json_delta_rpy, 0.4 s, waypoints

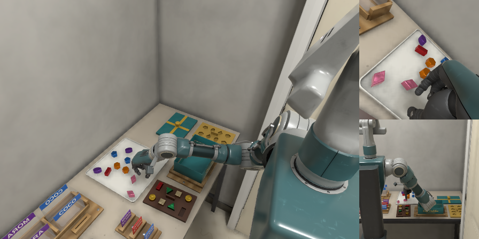R 514 -198 866, 0 -1 -100, 100 3 0, 11, tips 15 28 125, 15 65 125, 7 44 71, -10 40 64, -22 40 57. Base. Camera 170 287 1628, 29 -72 -63, -92 -40 4

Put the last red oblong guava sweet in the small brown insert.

{"arm": {"position": {"x": 151.8, "y": 19.0, "z": -6.8}, "rotation": {"roll": 0.2, "pitch": -0.3, "yaw": 7.4}, "thumb": {"thumb_x": 0.0, "thumb_y": 0.0, "thumb_z": -1.0}, "index": {"index_x": 0.0, "index_y": -0.1, "index_z": 0.0}, "middle": {"middle_x": -0.6, "middle_y": -0.4, "middle_z": 2.7}, "ring": {"ring_x": 0.0, "ring_y": -0.1, "ring_z": 1.3}, "little": {"little_x": 0.4, "little_y": -0.5, "little_z": 2.2}}, "base": {"forward": 0.0, "left": -0.2, "turn_left": 0.0}}
